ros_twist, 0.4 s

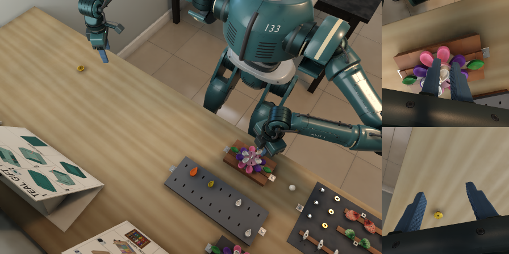R 360 -480 158, 1 0 -100, 77 64 1, 62. L 326 221 85, 0 0 -100, 48 88 0, 16. Base. Camera 806 255 962, -40 -29 -87, -59 81 1

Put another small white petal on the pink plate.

right_twist: {linear: {x: 0.000, y: 0.000, z: 0.000}, angular: {x: 0.00, y: 0.00, z: 0.00}}
right_gripper: {position: 0.062}
left_twist: {linear: {x: 0.000, y: 0.000, z: -0.022}, angular: {x: 0.00, y: 0.00, z: 0.00}}
left_gripper: {position: 0.012}
cmd_vel: {linear: {x: 0.000, y: 0.000}, angular: {z: 0.000}}
